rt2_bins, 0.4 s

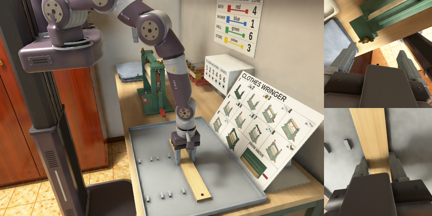R 404 -372 18, -1 0 -100, 100 3 -1, 48. L 349 321 349, 1 0 -100, -56 -83 0, 94. Base. Camera 196 -991 592, 18 86 -47, 98 -22 -3

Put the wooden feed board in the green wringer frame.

0 128 128 139 128 129 128 153 128 128 128 128 128 128 1 128 128 128
